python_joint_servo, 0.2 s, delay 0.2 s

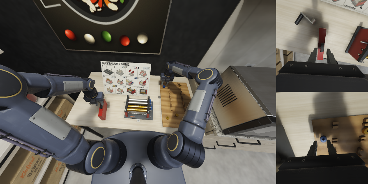R joints 23 60 28 63 -48 65 22, 606 -295 906, 0 1 -100, -14 -99 -1, 33. L joints -10 19 -18 120 -21 42 11, 375 257 995, 0 0 -100, 2 -100 0, 32. Torso joints 593. Base. Head -3 55. Camera 46 -4 1596, 57 -3 -82, -6 -100 0
right.servo_j([0.409, 1.055, 0.483, 1.107, -0.846, 1.141, 0.387])
right.gripper.move(0.033)
left.servo_j([-0.177, 0.326, -0.306, 2.091, -0.375, 0.734, 0.184])
left.gripper.move(0.032)
torso.move(0.593)
base.move(0.000, 0.000, 0.000)
head.move(-0.060, 0.959)

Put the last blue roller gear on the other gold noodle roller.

right.servo_j([0.412, 1.066, 0.476, 1.101, -0.852, 1.132, 0.382])
head.move(-0.058, 0.958)
